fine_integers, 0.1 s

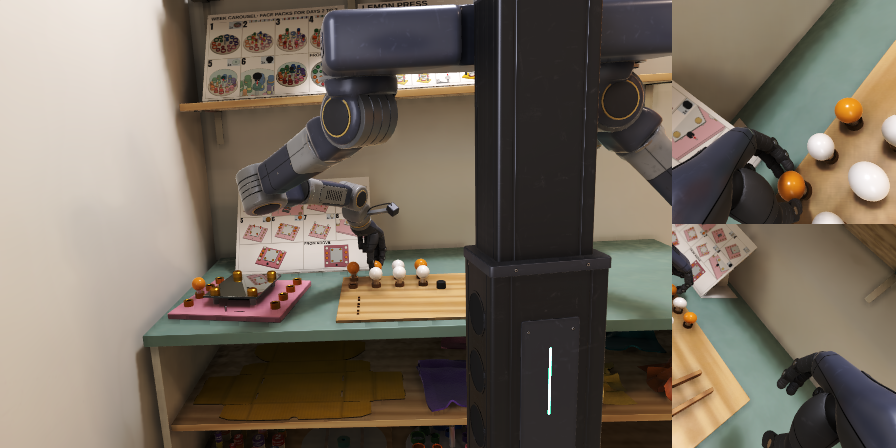R 417 -311 254, 14 4 -99, 96 26 14, 50, tips 15 14 124, 24 79 126, 6 79 125, -10 41 66, -22 39 60. L 582 124 55, 0 0 -100, -88 47 0, 31, tips 15 -23 125, 24 -69 125, 7 -69 125, -10 -40 66, -21 -39 59. Base. Camera -800 316 460, 98 -6 -20, -8 -100 -6
41693,-31098,25397,18557,24193,1722,5013,1507,1417,12430,2352,7923,12557,634,7937,12512,-979,4061,6622,-2165,3924,5977,58229,12397,5522,16156,-26901,21,3091,1453,-2295,12460,2398,-6918,12526,667,-6855,12497,-1003,-4016,6583,-2099,-3911,5923,0,0,0

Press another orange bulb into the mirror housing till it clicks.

41711,-31106,25380,18564,24199,1732,4992,1497,1381,12430,2404,7957,12556,632,7941,12508,-986,4089,6632,-2151,3930,5978,58239,12408,5521,16160,-26898,11,1221,1810,-5404,11402,2194,-5491,12125,561,-5601,11996,-1003,-4016,6284,-2100,-3911,5668,1,-5,-1
